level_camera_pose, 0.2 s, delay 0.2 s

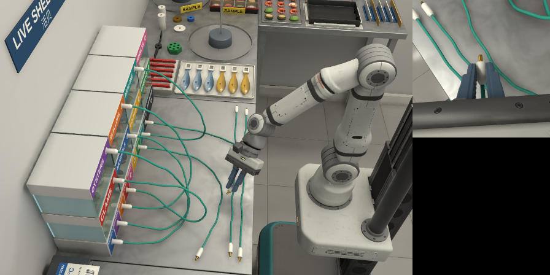R 93 1115 822, -39 78 -50, -79 0 62, 13. Base. Camera 1181, 1 73 68, 100 -1 0
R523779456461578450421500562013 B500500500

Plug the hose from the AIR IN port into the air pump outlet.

R526778481455578456430500571000
